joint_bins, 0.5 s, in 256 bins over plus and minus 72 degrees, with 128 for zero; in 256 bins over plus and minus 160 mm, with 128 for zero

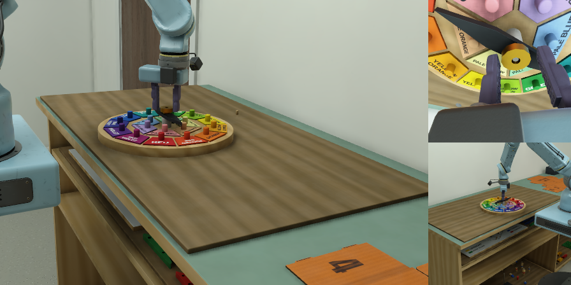R joints -46 44 -40 116 38 42 99, 498 130 841, 1 0 -100, -68 73 -1, 38. Torso joints 495. Base. Camera 3 -894 1126, 48 82 -31, 87 -50 4

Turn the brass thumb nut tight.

147 121 159 124 97 115 53 134 128 128 128 128
